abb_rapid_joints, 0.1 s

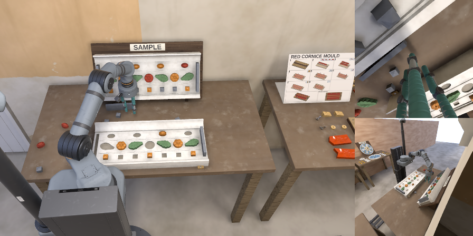R joints -31 54 60 65 -17 65 -46, 636 -105 63, 0 0 -100, 9 -100 0, 42. Torso joints 821. Base. Camera -502 -250 1314, 64 -7 -76, -9 -100 2
MoveAbsJ [-30.5,53.5,60.0,64.7,-17.4,64.8,-46.0], vmax, fine, tool0;
g_MoveTo 41.6;
Set_torso [821.4];
Set_base [0.0,0.0,0.0];

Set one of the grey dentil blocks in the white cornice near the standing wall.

MoveAbsJ [-30.3,53.5,60.0,64.6,-17.3,64.9,-46.3], vmax, fine, tool0;
Set_base [0.5,38.9,0.0];
